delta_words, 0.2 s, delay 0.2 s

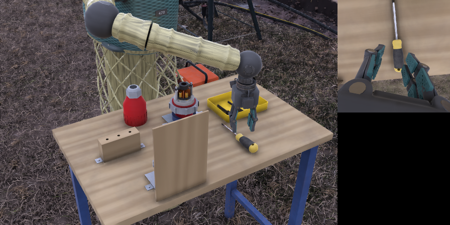R 238 825 1188, 0 100 1, 100 0 10, 50. Base. Camera 913, -1 54 84, 100 2 0

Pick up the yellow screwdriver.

R right 23 down 17 near 15 ccw 24 B500500500
